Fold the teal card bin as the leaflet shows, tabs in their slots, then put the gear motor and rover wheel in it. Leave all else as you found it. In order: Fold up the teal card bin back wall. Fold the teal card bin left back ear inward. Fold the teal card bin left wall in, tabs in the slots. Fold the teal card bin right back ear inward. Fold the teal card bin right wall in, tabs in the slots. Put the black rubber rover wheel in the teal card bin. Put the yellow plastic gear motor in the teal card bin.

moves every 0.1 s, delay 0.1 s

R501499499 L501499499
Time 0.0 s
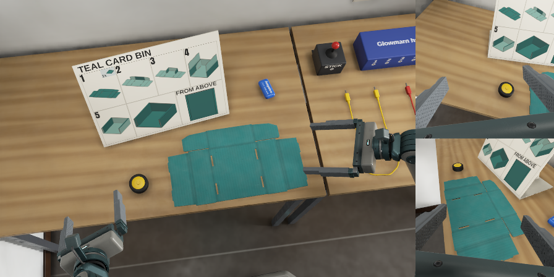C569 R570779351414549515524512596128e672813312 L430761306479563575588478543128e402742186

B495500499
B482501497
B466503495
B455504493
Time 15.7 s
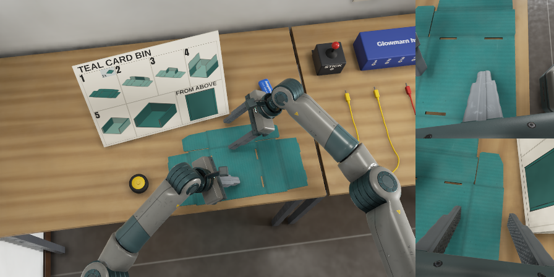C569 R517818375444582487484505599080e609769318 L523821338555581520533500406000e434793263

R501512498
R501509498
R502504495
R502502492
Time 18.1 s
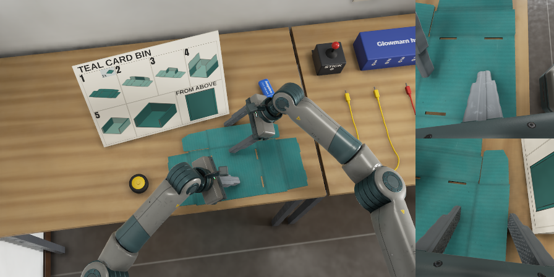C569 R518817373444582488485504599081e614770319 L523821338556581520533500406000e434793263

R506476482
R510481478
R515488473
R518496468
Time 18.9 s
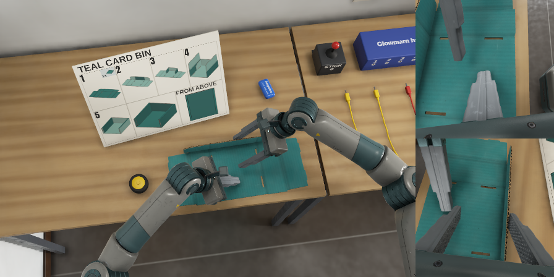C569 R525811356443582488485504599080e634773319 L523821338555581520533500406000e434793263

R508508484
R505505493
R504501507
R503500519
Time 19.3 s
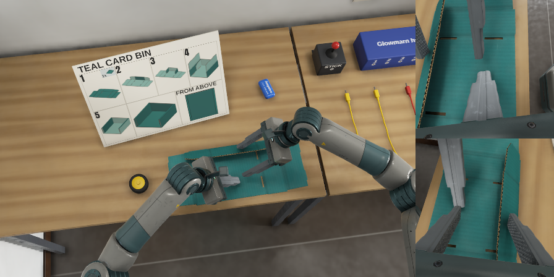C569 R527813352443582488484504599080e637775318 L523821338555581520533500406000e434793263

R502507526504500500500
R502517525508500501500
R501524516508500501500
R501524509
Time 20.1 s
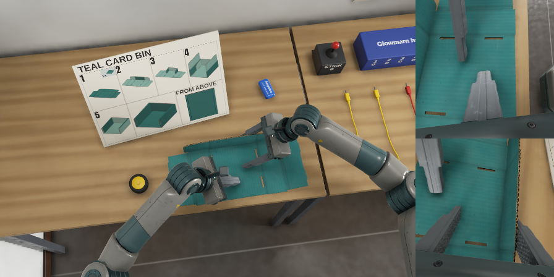C569 R528821361442581493484497599080e636778318 L523821338555581520533501406000e434793263

hold
L501502499
L501490499
L501476499
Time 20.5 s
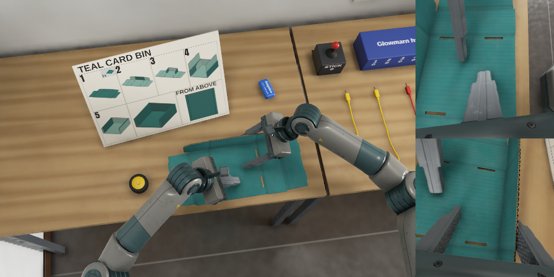C569 R528821361442581492484498599080e635778318 L523821338555581520533501406000e434793263

L498463501
L483461512500497499500
L465468525500493498500
L451473535501490498500
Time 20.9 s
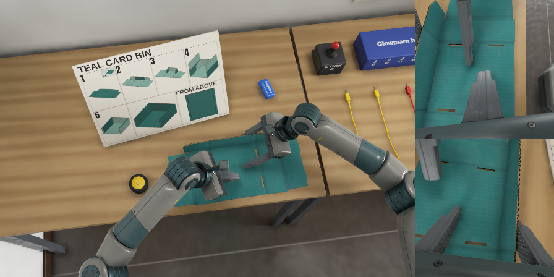C569 R528821361442581491484499599080e635778318 L519810341554581521536500407000e433786265

L446476538501490498500
L447478539502489497500
L449483542502489497500
L451490546502488497500
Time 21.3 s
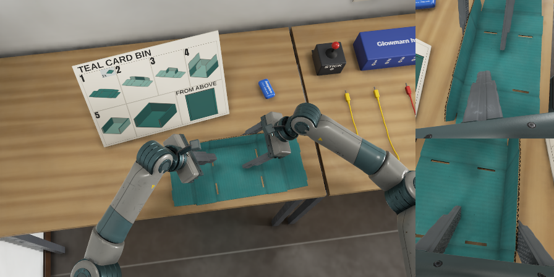C569 R528821361442581492484499599080e635778318 L500802355554579528547500412000e430781264

L454500548502487498500
L462511544502488498500
L471521535502490499500
L483531522
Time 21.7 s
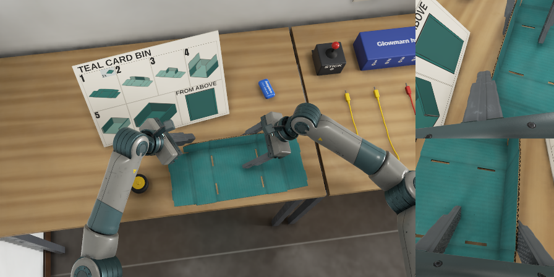C569 R528821361442581492484499599080e635778318 L486804370552577536558499419000e432780267

L492537509501496500500
L501532492501492501500
L507522477500485501500
L511509469501480501500
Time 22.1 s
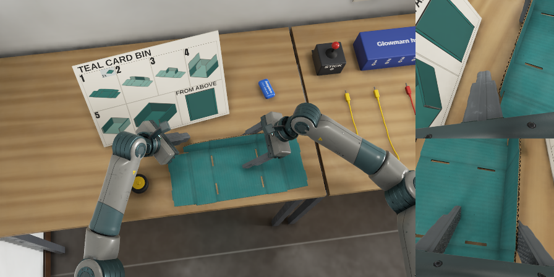C569 R528821361442581491484499599080e635778318 L485815369548577542565500424000e430786262

L512502468501477500500
L514499472500477499500
L516498475500476499500
L519497479500476499500
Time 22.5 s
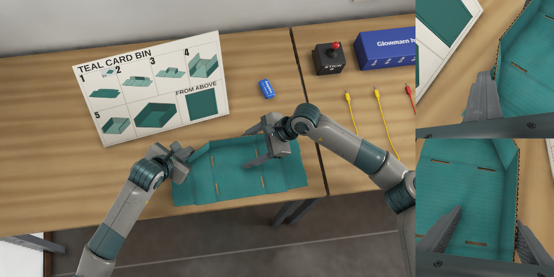C569 R528821361442581492484499599080e635778318 L488815360537577552581501442000e425788254

L521498482500476500500
L524499486499476500500
L526498490499476500500
L528498495500475500500
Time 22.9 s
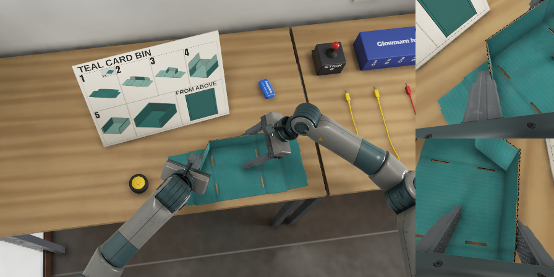C569 R528821361442581492484499599080e635778318 L496815354519577561596500470000e427791256

L528499500500475500500
L528500505500476500500
L527501510500478500500
L525501514500481500500
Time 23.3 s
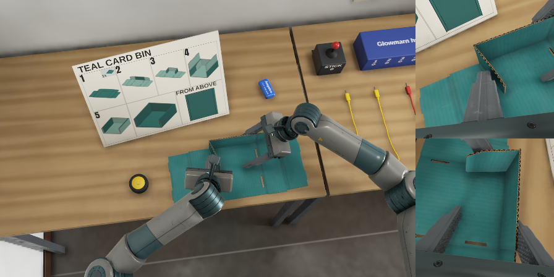C569 R528821361442581492484499599080e635778318 L505815355501577564600500498000e440794268

L522502518500484500500
L516502519500488500500
L512502518500492500500e522495518
L506501512e512493511
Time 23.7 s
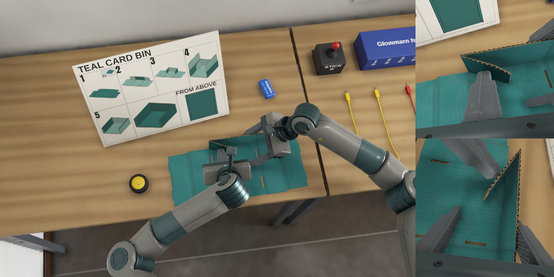C569 R528821361442581491484499599080e635778318 L512815361490577564599500515000e451795277

L501500503e501492504
L491498486e485492493
L479496471
L468496468
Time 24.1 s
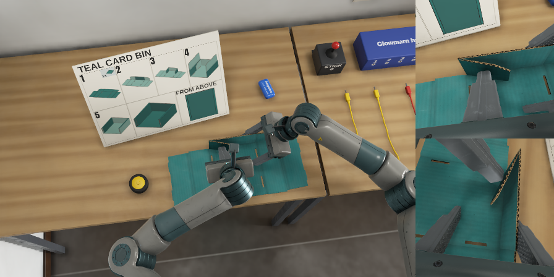C569 R528821361442581491484499599080e635778318 L511815360489577563599500516000e451793277

L461497472
L457496470
L454494464
L449494461
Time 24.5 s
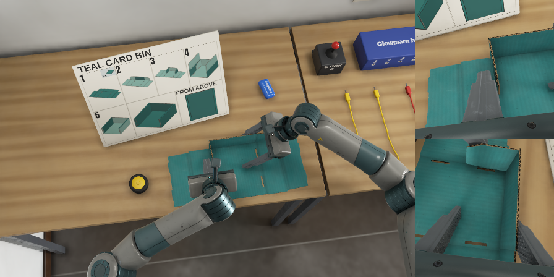C569 R528821361442581491484499599080e635778318 L496813348490576564599500516000e435791264

L445497466
L443501475
L445506483
L452514490e472492457
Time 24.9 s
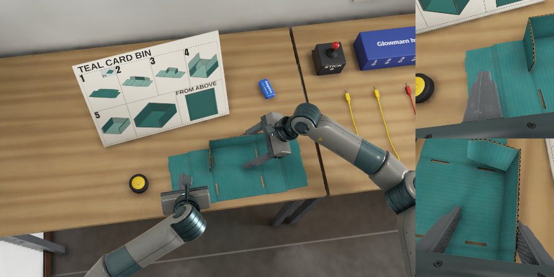C569 R528821361442581492484499599080e635778318 L480813339490576564599500516000e423789251

L463519493
L478516496
L490509498
hold
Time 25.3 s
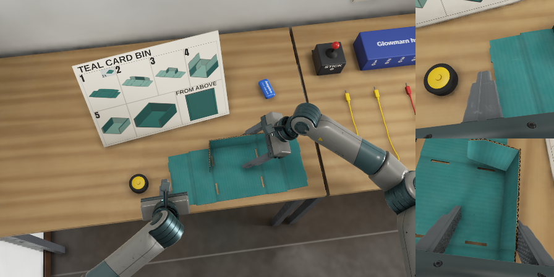C569 R528821361442581492484499599080e635778318 L468818336490577564599500516000e415787238

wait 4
L501500501
hold
hold
hold
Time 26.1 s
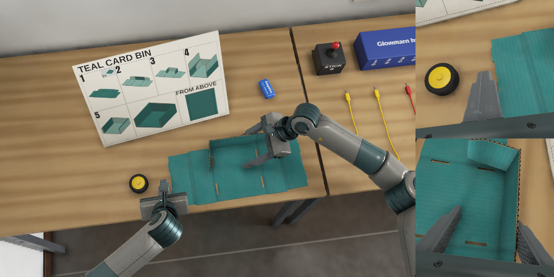C569 R528821361442581492484499599080e635778318 L467819337490577564599500516000e415787237

L503505500
L504510500
L505511500
L504507501
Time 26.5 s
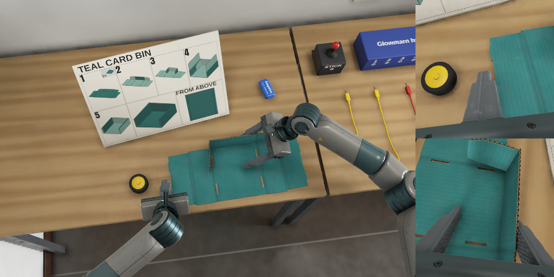C569 R528821361442581492484499599080e635778318 L468821337490577563599500516000e415788237

L506502501
L509501501
L509500501
L507499501500500499500
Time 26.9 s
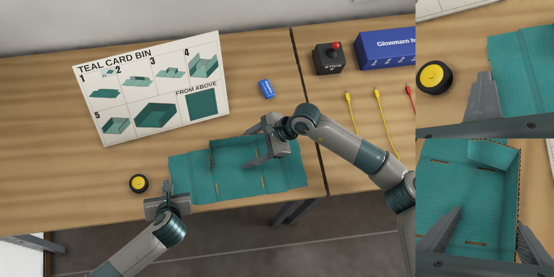C569 R528821361442581492484499599080e635778318 L470822337489576564599500516000e416790238

L504495501501500494500
L504491501502500488500
L505487501503501482500
L506485501503501478500
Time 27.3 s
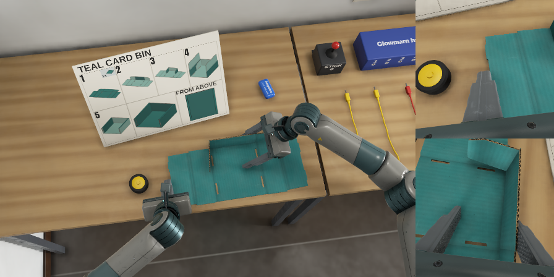C569 R528821361442581491484499599080e635778318 L470820337495577564598493517000e415790237

L508484502504501476500
L510483502504500476500
L515486503504500479500
L519491504503500482500
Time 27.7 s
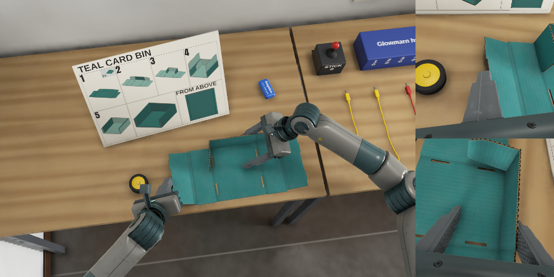C569 R528821361443581492484499599080e635778318 L471815337515573567593467515000e411788229

L525501504e503508501
L528508505501500493500
L527507504501501496500
L520495503501501496500
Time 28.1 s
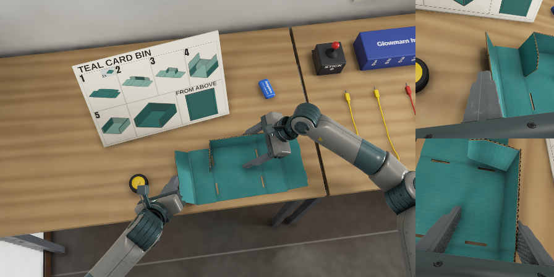C569 R528821361442581492484499599080e635778318 L478814339523568569588455515000e412790228

L522485503500501494500
L522470504501500492500
L520474504
L514485503502500496500
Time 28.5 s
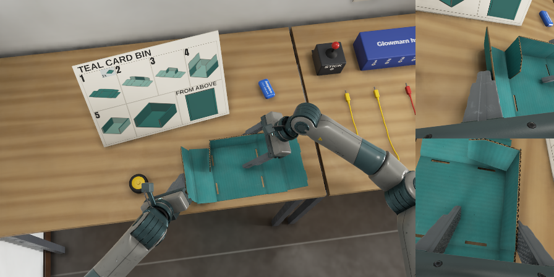C569 R528821361443581492484499599080e635778318 L484809339528567569585450514000e413790231

hold
L502499501501500499500
hold
hold
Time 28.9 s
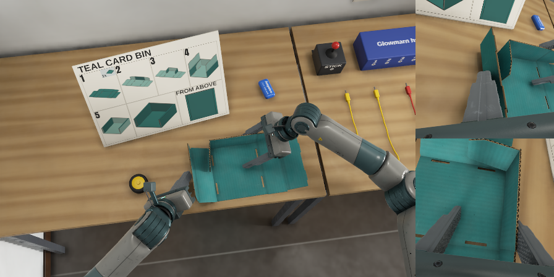C569 R528821361442581492484499599080e635778318 L486807339530566570584447514000e414790232

L510496503501500498540
L521493504501500496540
L533492506501500495540
L540494507501500496521
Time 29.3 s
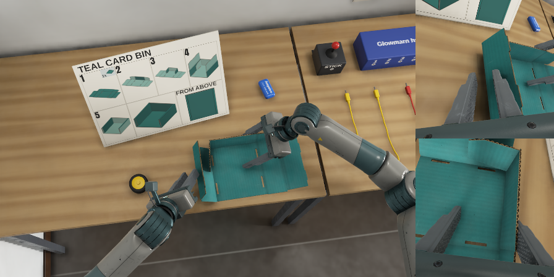C569 R528821361443581492484499599080e635778318 L491805340532564570582444513040e416792235

L540500507
L536505506e519512526
L528509505499500503500
L521512504499500507500
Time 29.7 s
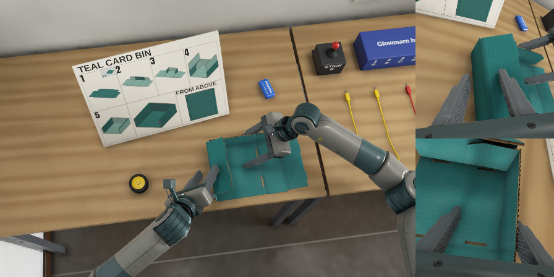C569 R528821361442581492484499599080e635778318 L503805342533562571581443513049e422796244

L515514502497500513500
L511514502497501518500
L508513501496501522500
L503513500496500524500
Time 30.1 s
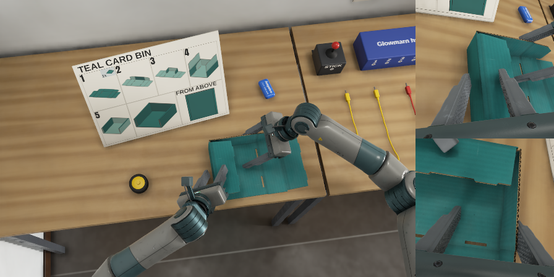C569 R528821361442581492484499599080e635778318 L507809343524568569588455514048e426796251

L500514499495500525500
L498521499494500525500
L496528499493500525500
L493535498493500525500
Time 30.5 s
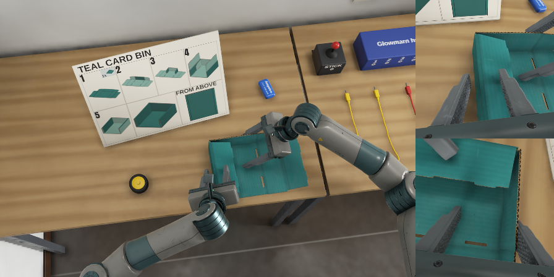C569 R528821361442581492484498599079e635778318 L507808343503573568597482515049e434791264

L494535499493500519500
L495511500
hold
L499500499499500502500
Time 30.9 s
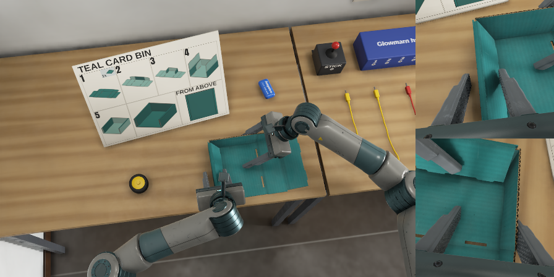C569 R528821361442581491484499599080e635778318 L506817343491576564599499515048e438792267

L499500499
hold
hold
L499500499499499500460
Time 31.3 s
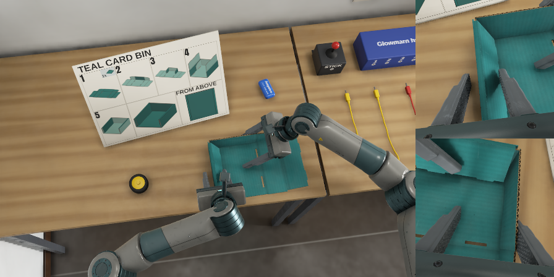C569 R528821361442581492484499599080e635778318 L506817343490576564599500515048e439792268

L498500499499499500460
L497499499500499501471
R501509500 L497499499500500501500
R500506499 L500499500
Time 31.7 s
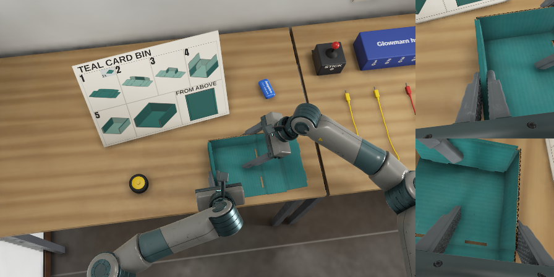C569 R528821361442581492484499599080e635778318 L505817343490576564599500516009e438791268

R500500500 L501498500
R500487500
R498474499
R484461496
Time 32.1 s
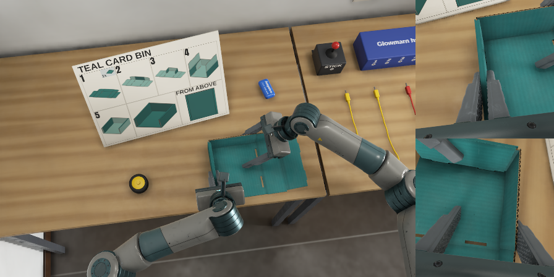C569 R528819361443582493484498599080e635776318 L505817343490577564599500515008e438791268

R469458493 L500500498
R455462491
R450468492501500500500
R449479492
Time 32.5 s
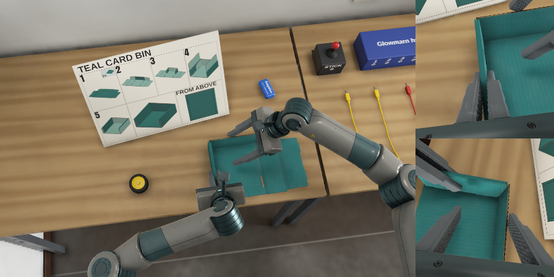C569 R517807359443582493484497599080e629770320 L505817343490577564599500516008e439791268

R451489492
R465496493
hold
R496499498
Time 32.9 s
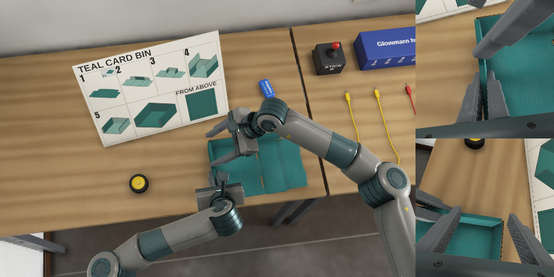C569 R502803357443582494484497599080e614765319 L505817343490577564599500516008e438791268

hold
hold
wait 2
R501500499
hold
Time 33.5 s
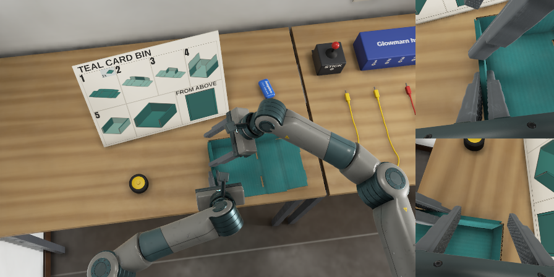C569 R502803357443582494484496599080e613765319 L505817343490576564599500516008e438791268

hold
R501504498 L501500500499500500508
R501508498
R501514498 L501501499
R501516499 L501502499
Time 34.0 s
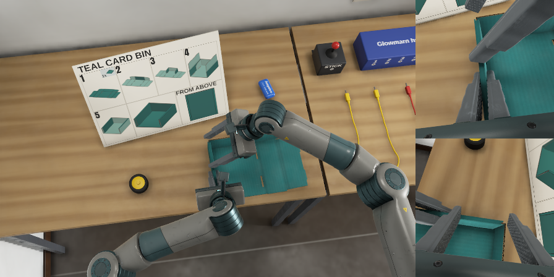C569 R502805357443582494484496599080e613767319 L505817343490577563599500516009e438791268

R501520499 L501503499
R501525500 L501503499500500500508
R501525500 L501502500
R500521500
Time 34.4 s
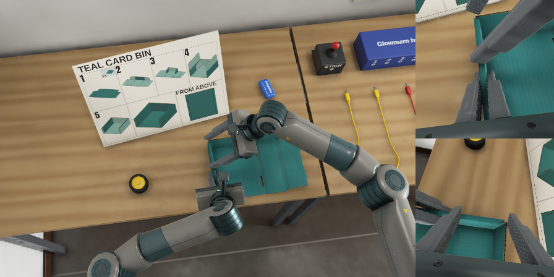C569 R502806357441580492484499599079e613768319 L505818343490577563599500516010e439792268

R500506500 L501501500
R500491500 L501501500500500500500
R500487499
R500487499
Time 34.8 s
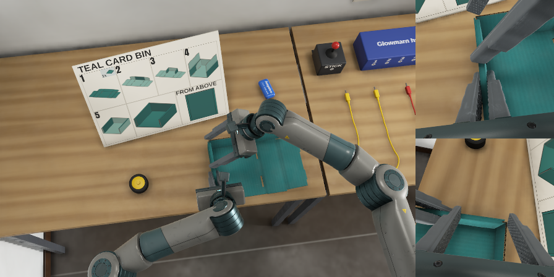C569 R502805357443582492484498599080e612767319 L505818343490577563599500516010e439792268

hold
hold
hold
R519494503500500500460 L501499499500500500519
